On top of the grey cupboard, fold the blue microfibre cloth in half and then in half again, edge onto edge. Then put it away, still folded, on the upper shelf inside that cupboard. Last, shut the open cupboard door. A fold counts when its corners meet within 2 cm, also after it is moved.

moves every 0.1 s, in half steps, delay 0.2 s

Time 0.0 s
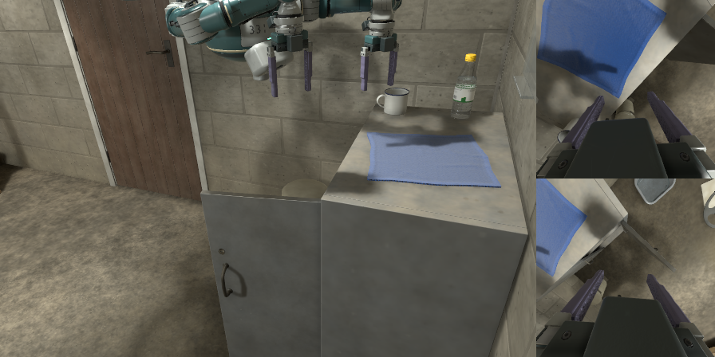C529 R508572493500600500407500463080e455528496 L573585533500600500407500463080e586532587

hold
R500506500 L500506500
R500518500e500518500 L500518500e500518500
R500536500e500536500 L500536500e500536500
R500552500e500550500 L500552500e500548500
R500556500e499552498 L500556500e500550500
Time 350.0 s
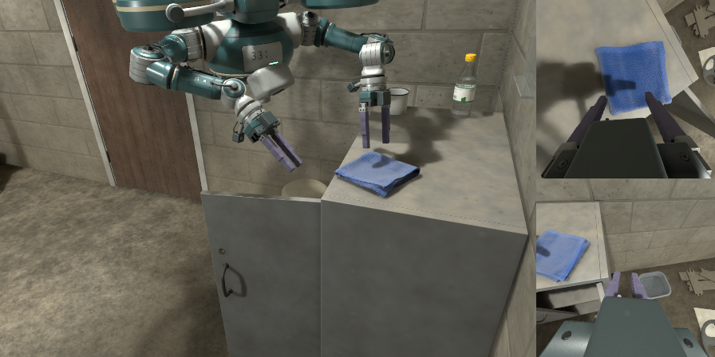C529 R508606455560564452437500422020e421549493 L565614495504596473423486438072e579565565

L499508484511462505500
L499508484511462505500
L499508484512462506500
L499508484510462508500
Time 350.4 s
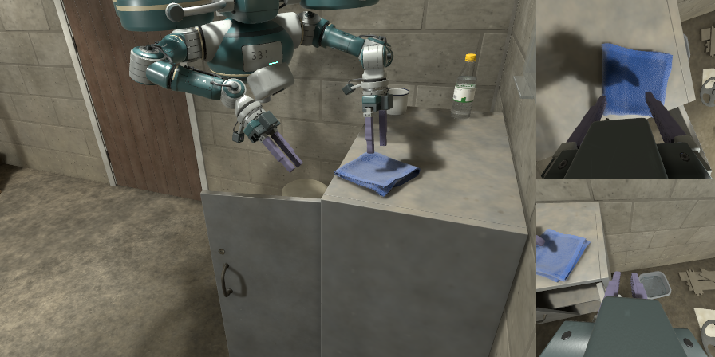C529 R508606455560564452437500422020e421549493 L565615492506598482442488419072e575565558

L497506482509464506500
L497508485509462506500
L497506485509462506500
L497506482510462508500
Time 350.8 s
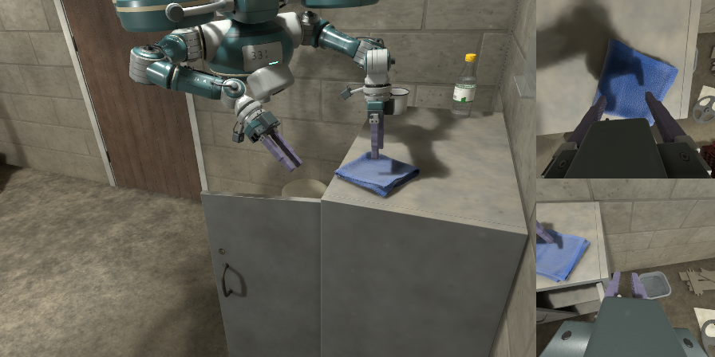C529 R508606455560564452437500422020e421549493 L564617489505599490465492407072e570565551

L497508482512464506500
L498514487508470504500
L499520491507476503500
L499530496504486502500
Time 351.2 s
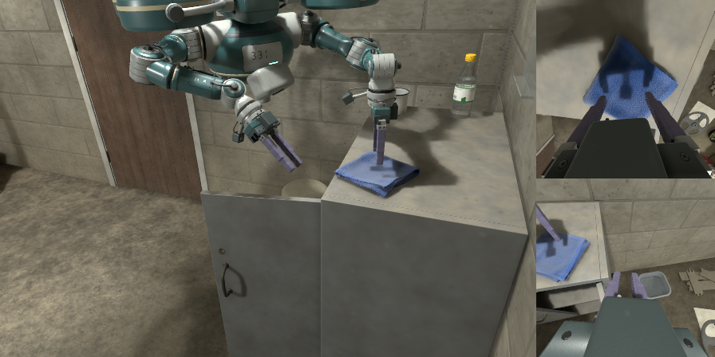C529 R508606455560564452437500422020e421549493 L564618486501600498489498401072e563563543

L499534496
L499536498
L500530500
L500520500
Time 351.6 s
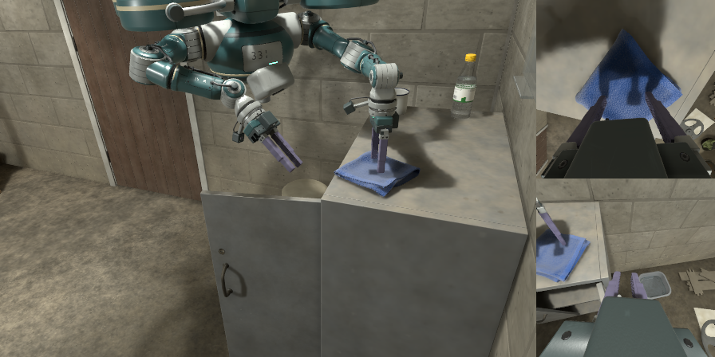C529 R508606455560564452437500422020e421549493 L564624485500600501498501400072e559563540

L500508500499500498497
L500502500
L501500502500500500500
hold
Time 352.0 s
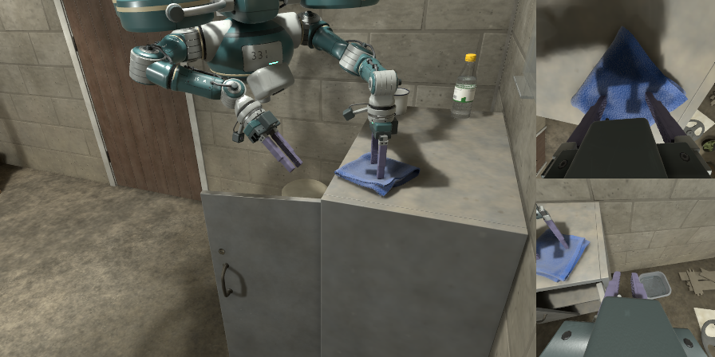C529 R508606455560564452437500422020e421549493 L564627485501600500498500400072e558565540

hold
hold
L499504498500504500500
L499506498498512501500
L497506499498522501500
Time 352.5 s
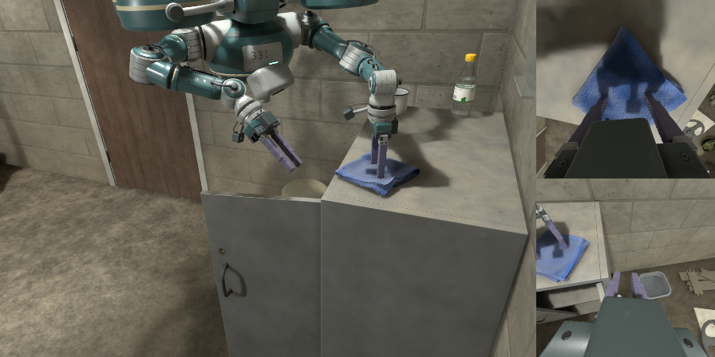C529 R508606455560564452437500422020e421549493 L564627485500600500498500400069e558565540

L498504501500530500500
L498502501500534500500
L500502500500534500500
L501502502500536500500
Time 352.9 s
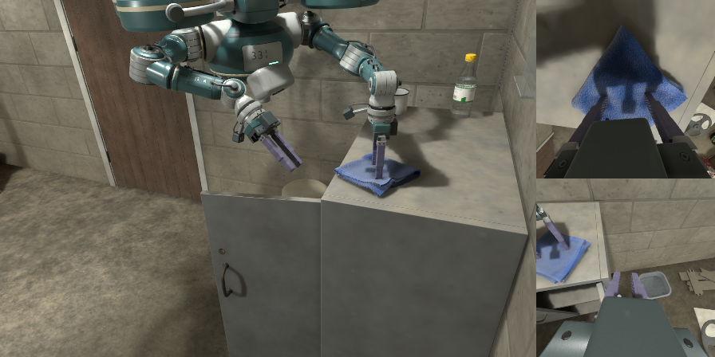C529 R508606455560564452437500422020e421549493 L564627485500600500485500401069e558565540

L501502502500536500500
L498502501500536500500
L498502501500536500500
L500502500502536499500
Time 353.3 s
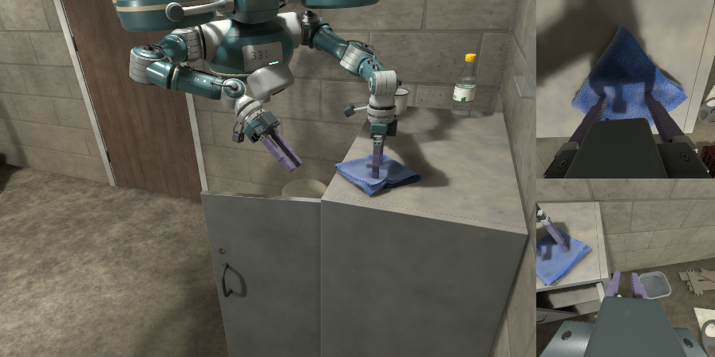C529 R508606455560564452437500422020e421549493 L564627485500600499463499407069e558565541

L501502502502536499500
L500502500500536500500
L500502500500536500500
L500504500500536500500
